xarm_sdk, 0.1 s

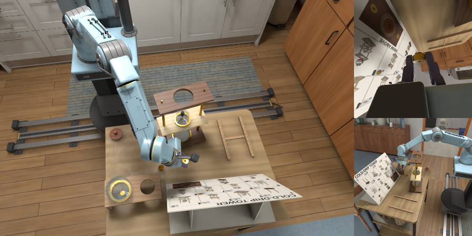R 712 353 871, 6 53 -84, -99 12 1, 24. Base. Camera 1002 275 1742, -49 8 -87, 15 99 0
arm.set_servo_cartesian([711.6, 353.0, 870.7, 179.6, 32.6, -97.3])
arm.set_gripper_position(285)
base.move(0.0, 0.0, 0.0)

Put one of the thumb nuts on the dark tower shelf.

arm.set_servo_cartesian([707.8, 362.2, 923.9, 179.4, 31.8, -98.1])
arm.set_gripper_position(189)
base.move(0.0, 0.1, 0.0)
